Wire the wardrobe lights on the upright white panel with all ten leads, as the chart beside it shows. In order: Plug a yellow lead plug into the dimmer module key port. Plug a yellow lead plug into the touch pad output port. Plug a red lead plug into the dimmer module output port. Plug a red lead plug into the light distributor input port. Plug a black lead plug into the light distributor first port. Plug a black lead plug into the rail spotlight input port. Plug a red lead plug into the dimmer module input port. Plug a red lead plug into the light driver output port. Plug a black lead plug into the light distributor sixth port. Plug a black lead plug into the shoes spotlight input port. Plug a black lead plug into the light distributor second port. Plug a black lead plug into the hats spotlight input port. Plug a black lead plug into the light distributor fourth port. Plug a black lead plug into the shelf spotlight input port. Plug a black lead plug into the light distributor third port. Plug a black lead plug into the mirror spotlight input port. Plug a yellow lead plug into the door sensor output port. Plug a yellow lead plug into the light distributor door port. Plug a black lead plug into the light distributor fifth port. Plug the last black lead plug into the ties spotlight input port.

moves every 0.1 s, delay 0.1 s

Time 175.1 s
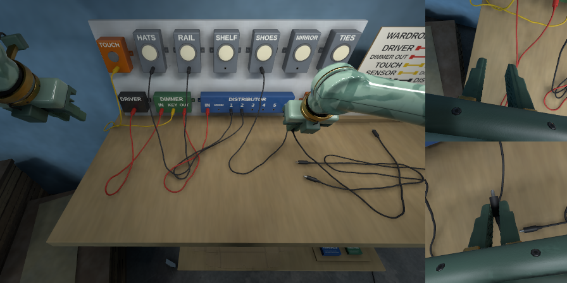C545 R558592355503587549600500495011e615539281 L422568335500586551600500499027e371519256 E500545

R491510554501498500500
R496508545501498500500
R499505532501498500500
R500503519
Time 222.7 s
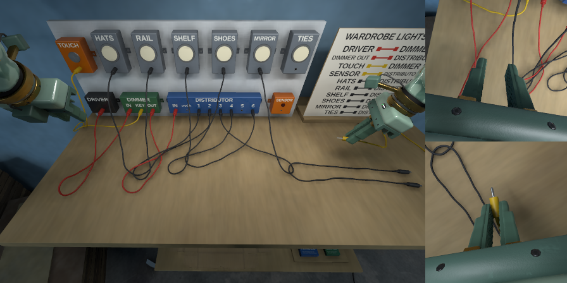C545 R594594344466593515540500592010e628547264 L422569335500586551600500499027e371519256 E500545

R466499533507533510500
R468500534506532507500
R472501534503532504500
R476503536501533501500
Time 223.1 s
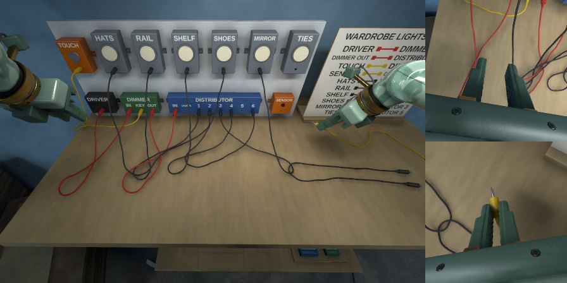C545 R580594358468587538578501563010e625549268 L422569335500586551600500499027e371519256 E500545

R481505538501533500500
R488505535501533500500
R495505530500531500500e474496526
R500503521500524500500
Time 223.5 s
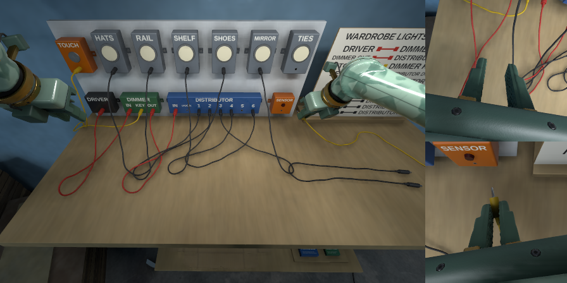C545 R573596373489587549598501520010e615550280 L422569335500586551600500499027e371519256 E500545

R502501513501517499500
R502500505501509499500
R501500501
hold
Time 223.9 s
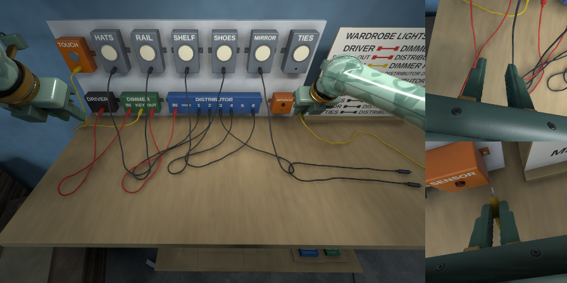C545 R574596378501586551600500499010e609548286 L422568335500586551600500499027e371519256 E500545

hold
hold
R493501499
R486503499
R479508501
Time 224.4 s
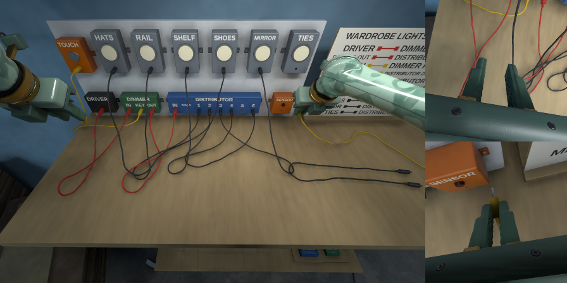C545 R574596378501586551600500499010e608548286 L422568335501586551600500499027e371519256 E500545

R477512502
R482513504
R490512506501500500500
R496507507
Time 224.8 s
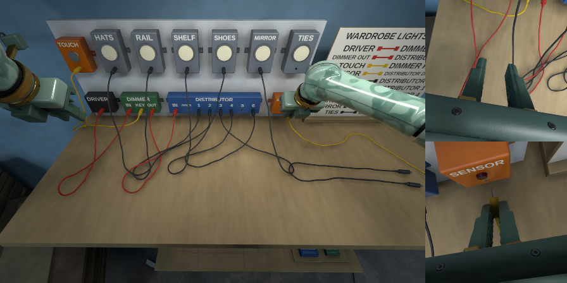C545 R565601379501586551600500499010e603551289 L422568335501586551600500499027e371519256 E500545

R499502507
R499499506
R500499506
R501499506
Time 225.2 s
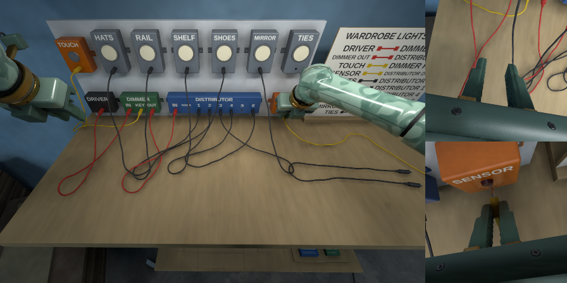C545 R563603382501586551600500499010e600552291 L422568335500586551600500499027e371519256 E500545

R501499509
R501499513
R501500516
R501499518
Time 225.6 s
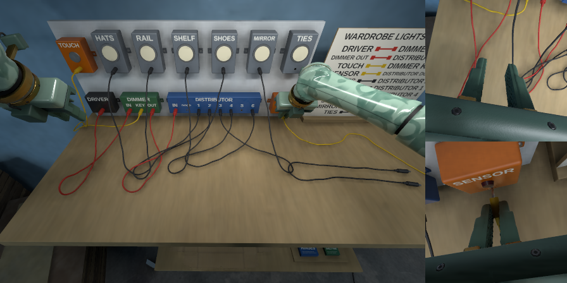C545 R563603383501587549600500499010e598552294 L422568335501586552600500499027e371519257 E500545

R501499519
hold
hold
R501497511
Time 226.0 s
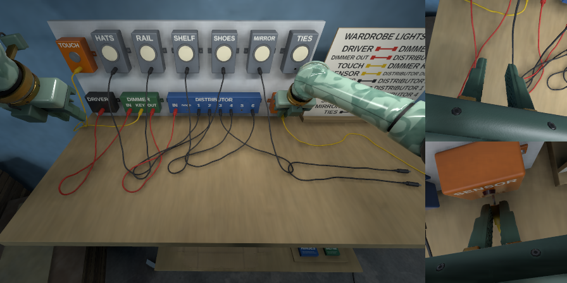C545 R563604385501588548600499499011e595552295 L422568335500586552600500499027e371519257 E500545

hold
hold
R500498505
R500499500
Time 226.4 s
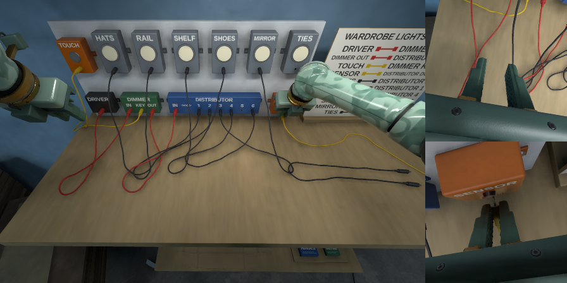C545 R563604385501587549600500499010e595552295 L422568335501586552600500499027e371519257 E500545

R500500498
R500501498
R500501498
hold
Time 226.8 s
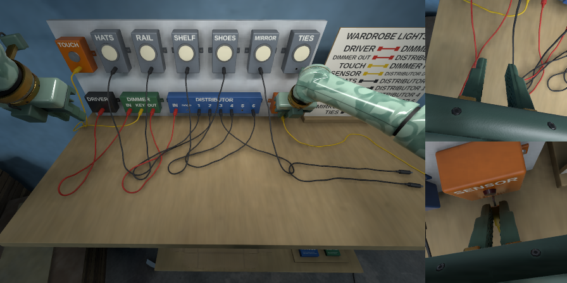C545 R563604384501586551600500499010e598553292 L422568335501586551600500499027e371519256 E500545

hold
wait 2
R500499497
R500500494
R500500490
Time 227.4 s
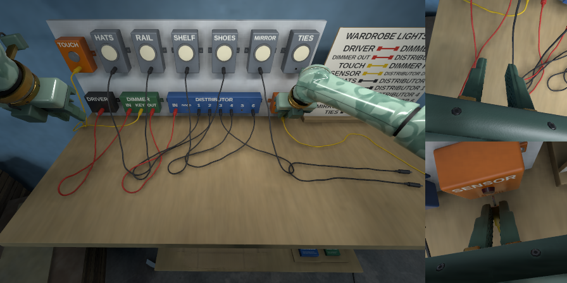C545 R563604384501586551600500499010e598553292 L422568335501586551600500499027e371519256 E500545

R500499488
R505496491
R510492495
R512490497499500501500
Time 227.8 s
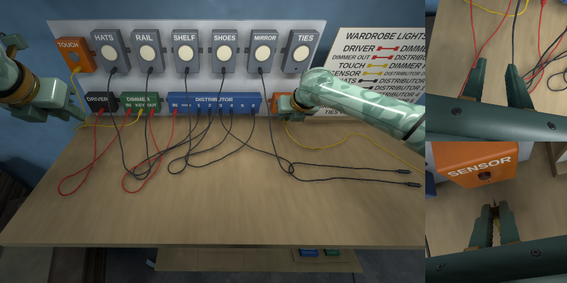C545 R564604380501586552600500499010e602553290 L422568335501586551600500499027e371519256 E500545

R512490497
R512489497
R513489497
R513490497
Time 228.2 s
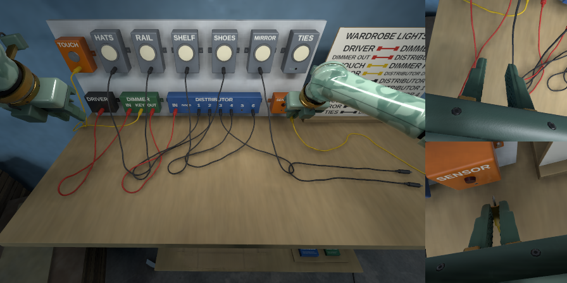C545 R569600379500586551600500499010e606551288 L422568335501586551600500499027e371519256 E500545

R512491497e507492496
R507494498
R503497499
hold
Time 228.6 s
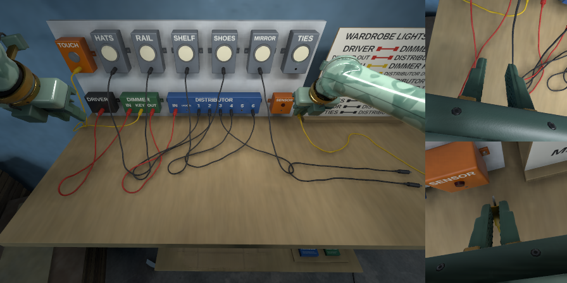C545 R574597378500586551600501499010e609549286 L422568335501586551600500499027e371519256 E500545

R500499500
hold
R497500500499500500500
R494502501497500500500
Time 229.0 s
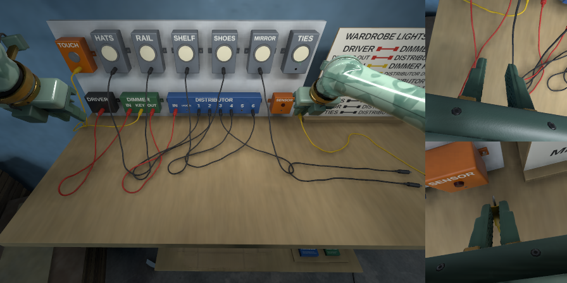C545 R574597378500586550600501499010e609549286 L422569335501586551600500499027e371519256 E500545

R490505502495500499500
R486508503494500500500
R484509505494500500500
R483510506494500500500
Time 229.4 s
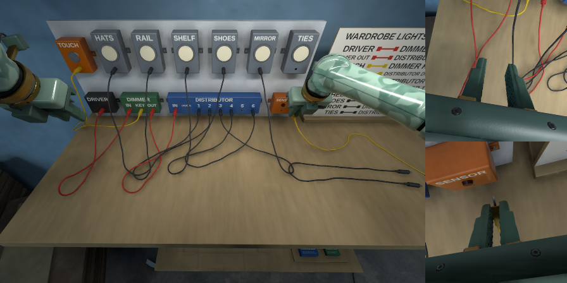C545 R569599379500590544600500499010e604549290 L422569335500586551600500499027e371519256 E500545

R486509507494501499500
R490507508494501499500
R494503506495500500500
R497501504497500500500
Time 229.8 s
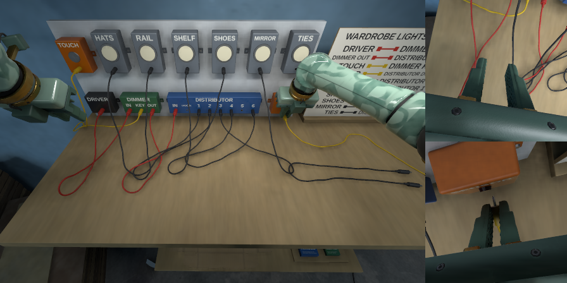C545 R564603382501593536600499498010e593549295 L422569335500586551600500499027e371519256 E500545

hold
hold
R501499499500500500500
hold
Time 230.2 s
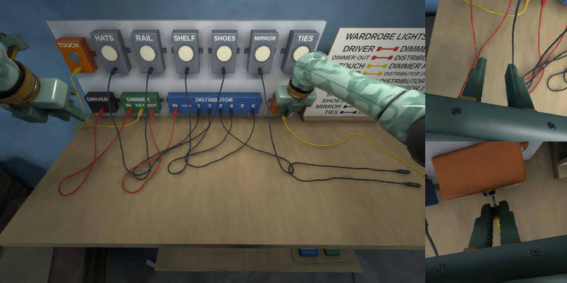C545 R563603383501594534600499498010e589549297 L422569335501586551600500499027e371519256 E500545

hold
R500499501
R500498502500499501500
R500497501
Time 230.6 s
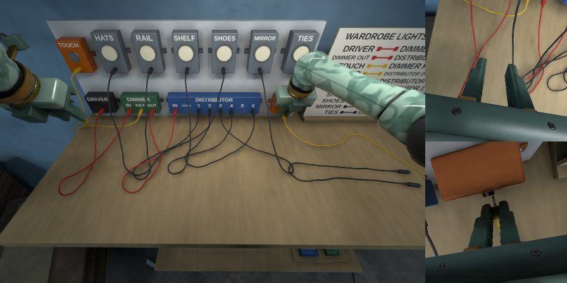C545 R563603384501594534600500498010e589549297 L422569335501586551600500499027e371519256 E500545

hold
hold
hold
R500500501
R500500502
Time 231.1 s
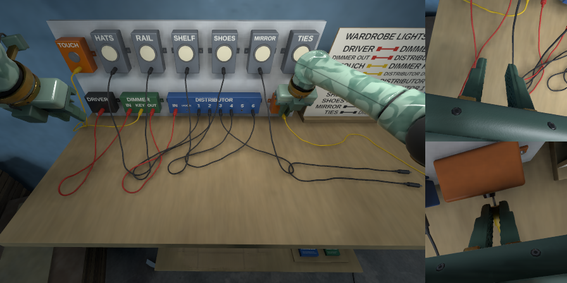C545 R564602384500594534600500499010e589549297 L422569335501586551600500499027e371519256 E500545

R500499502
R500499503
R500499503
R500500504
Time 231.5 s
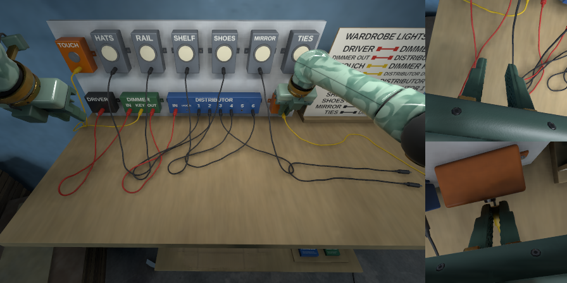C545 R563602385500594534600501499010e588549298 L422569335501586551600500499027e371519256 E500545

R501500503
hold
hold
R501500502
R501500502500500500510
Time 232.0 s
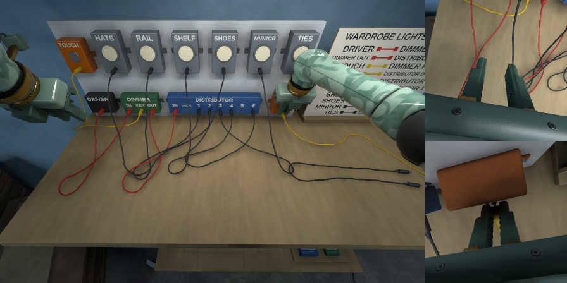C545 R563602386500594534600501499010e586549298 L422569335501586551600500499027e371519256 E500545

R501500502500500499509
R500500501
hold
R500499498
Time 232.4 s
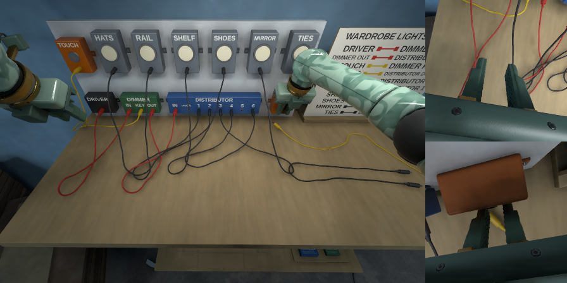C545 R563603386500594533600500499019e585549298 L422569335501586551600500499027e371519256 E500545

R500500494
R500501491
R500501492
hold
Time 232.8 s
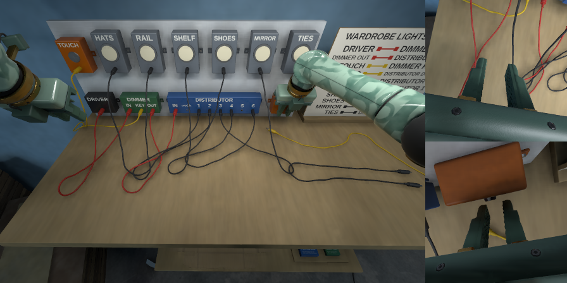C545 R564603384501594534600500499019e588549298 L422569335501586551600500499027e371519256 E500545

hold
hold
R500499500500500501481
hold
hold
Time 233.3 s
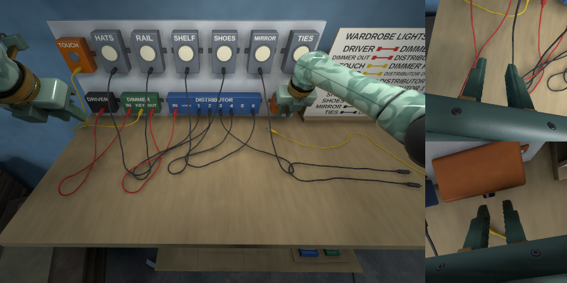C545 R563603384500594533600500499019e589549297 L422569335501586551600500499027e371519256 E500545

hold
R500500501
R500500503
R500500505
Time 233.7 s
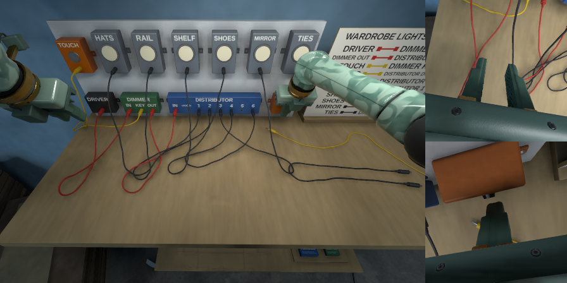C545 R564603384500594533600501499000e589549297 L422569335501586551600500499027e371519256 E500545

R500499506
R500499506
R500499506
R500499504
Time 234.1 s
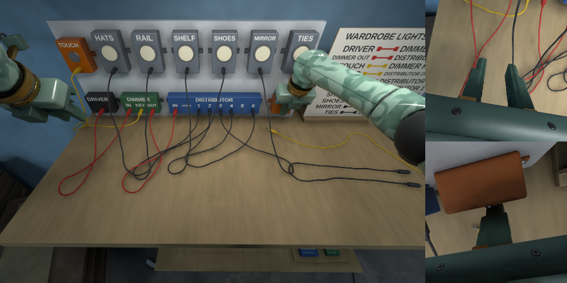C545 R564603387500594533600501499000e585549299 L422569335500586551600500499027e371519256 E500545

R501499503
hold
hold
R501499500
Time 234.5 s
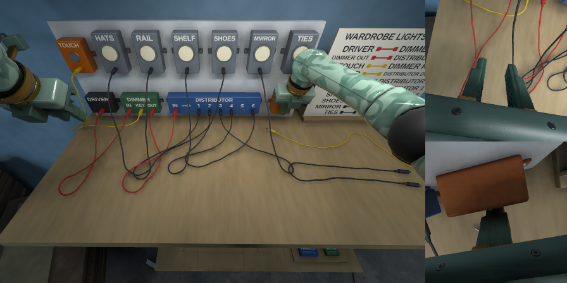C545 R563603387500595533600501499000e583549299 L422568335501586552600500499027e371519257 E500545

R500500497501500499526
R499500493502497499500
R498499488502493500500
R496499485503486500500
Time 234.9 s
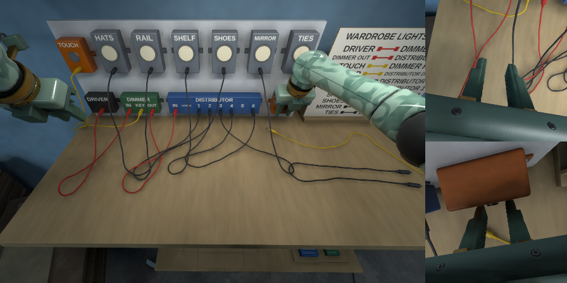C545 R563603385499594534600500502026e586549298 L422569335501586551600500499027e371519256 E500545

R493501484505478500500
R491502485506474501500
R489502486505472502500
R488504487505472502500e515507490
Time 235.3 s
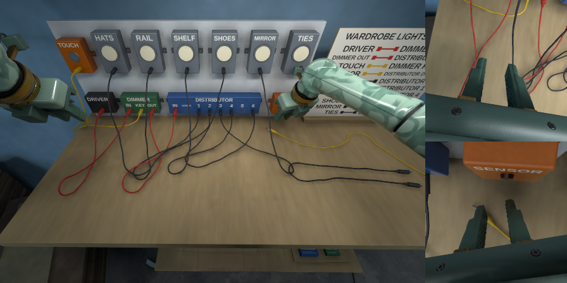C545 R560604379487592538594499533026e597552293 L422569335501586551600500499027e371519256 E500545

R489507489505472502500
R492509492505473503500
R494509495505474503500
R496507498503480502500
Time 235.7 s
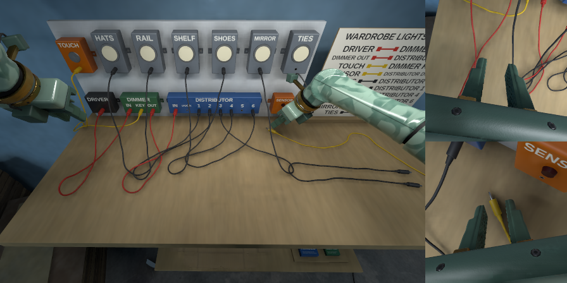C545 R556607375468588535573499568026e602556289 L422569335501586551600500499027e371519256 E500545

R497504499502486502500
R499502499501493501500
hold
hold
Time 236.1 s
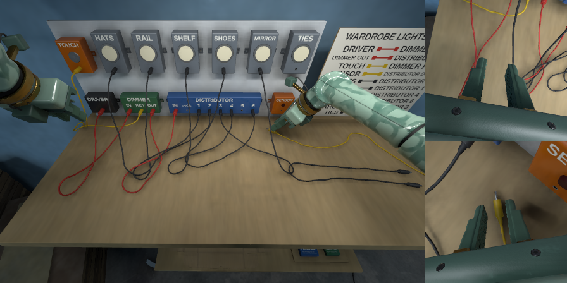C545 R555609374460586531560499580026e601559289 L422569335501586551600500499027e371519256 E500545

R500499500500500500500
hold
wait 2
R501502499
R502504498500501500500
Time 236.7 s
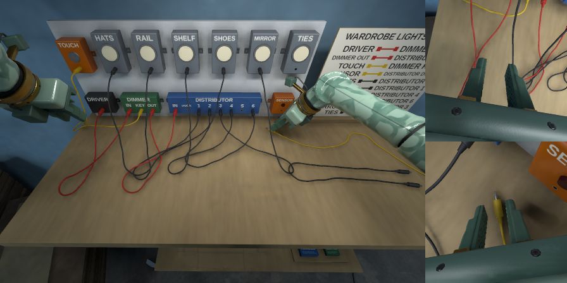C545 R555609375460586531560499580026e601559289 L422569335501586551600500499027e371519256 E500545

R503505497
R503504497500501500500
R502504498499501500500
R502504498499502500500
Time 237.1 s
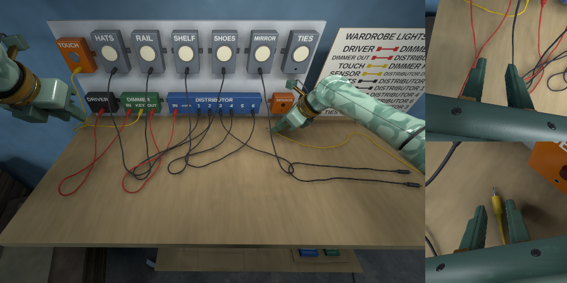C545 R556611374461587531561499579026e602560288 L422569335501586551600500499027e371519256 E500545

R502505498
R501505499
R499505501
R497504502
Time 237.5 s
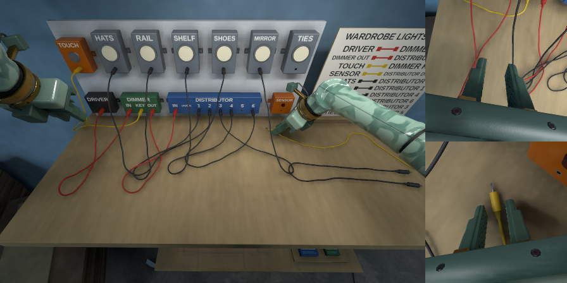C545 R556613373461587531562500578026e602561288 L422569335501586551600500499027e371519256 E500545

R497503502
R497503502
R497503502
R496503503
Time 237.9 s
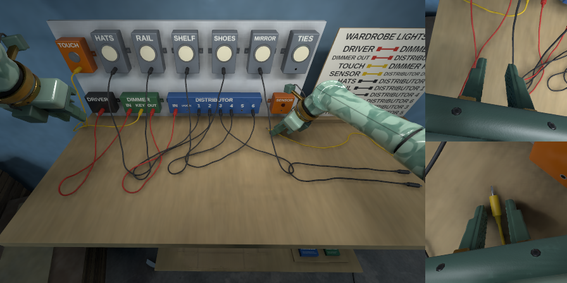C545 R555615374461587531562500578026e600562288 L422569335501586551600500499027e371519256 E500545

R500500500
hold
hold
hold
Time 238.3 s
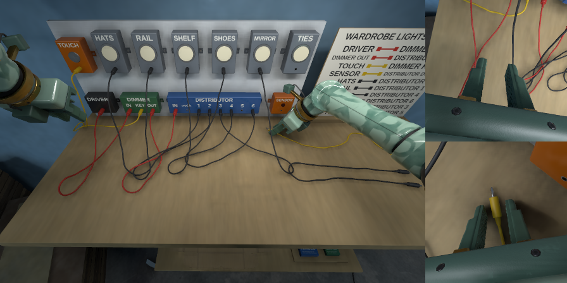C545 R555615375461587531562500578026e600562289 L422569335501586551600500499027e371519256 E500545

hold
hold
R500500499500500500474
hold
R501499500
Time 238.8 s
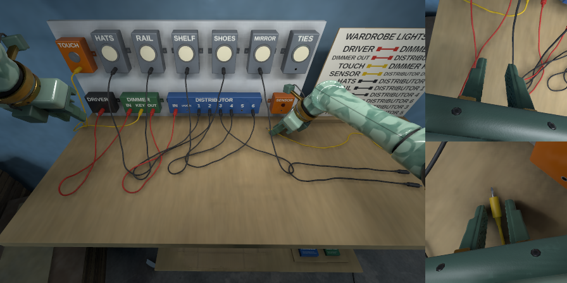C545 R555615374461587531562500578012e600562289 L422569335501586551600500499027e371519256 E500545

hold
hold
hold
R499496499
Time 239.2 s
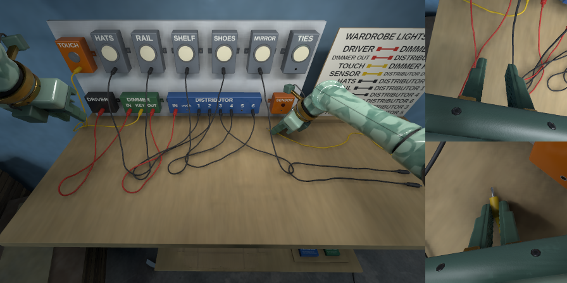C545 R555615375461587531562500578010e600562289 L422569335501586551600500499027e371519256 E500545

R500491499
R502483499500502500500
R503477499500504501500
R507473498500511501500
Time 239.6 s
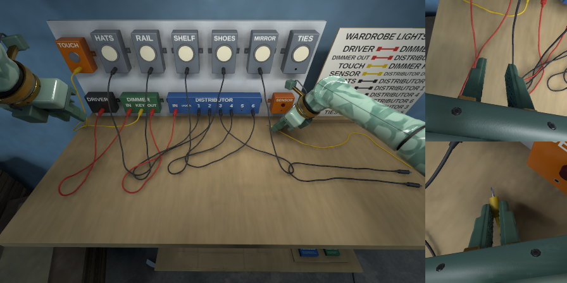C545 R555610374462587532564500577010e601560288 L422569335501586551600500499027e371519256 E500545

R512473497500518500500
R518475496500524500500
R523480494500527501500
R528486496500528501500
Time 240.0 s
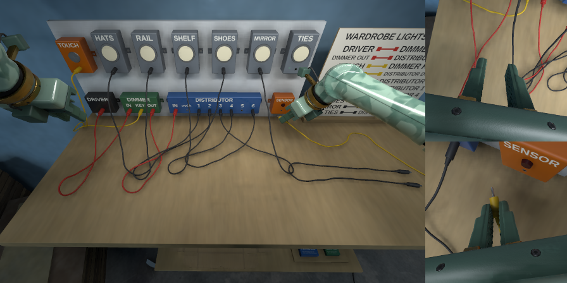C545 R561600373473587542583500556010e608555285 L422569335501586551600500499027e371519256 E500545

R529491500499529501500
R523495507499529501500
R515498513500527500500
R508501513500521500500
